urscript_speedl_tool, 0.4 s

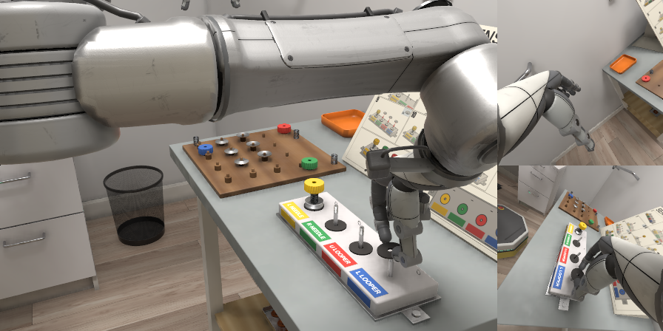R 156 336 495, -1 100 1, -12 -1 99, 11, tips 17 32 123, 18 69 124, 7 48 70, -11 45 62. L -96 134 1250, 0 100 0, -97 0 -24, 104, tips 9 10 133, 25 -112 135, 6 -113 135, -11 -113 131. Base. Camera 1222, -2 41 91, 100 4 0

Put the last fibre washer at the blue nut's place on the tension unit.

speedl(in_tool([-0.006, 0.005, 0.000, 0.00, 0.00, 0.00]), a=5) # right
rq_move(255) # right
set_thumb([0.000, 0.000, 0.000]) # right
set_index([0.000, 0.000, 0.000]) # right
set_middle([0.000, 0.000, 0.000]) # right
set_ring([0.000, 0.000, 0.000]) # right
speedl(in_tool([0.000, 0.000, 0.000, 0.00, 0.00, 0.00]), a=5) # left
rq_move(0) # left
set_thumb([0.000, 0.000, 0.000]) # left
set_index([0.000, 0.000, 0.000]) # left
set_middle([0.000, 0.000, 0.000]) # left
set_ring([0.000, 0.000, 0.000]) # left
set_base([0.000, 0.000, 0.000])
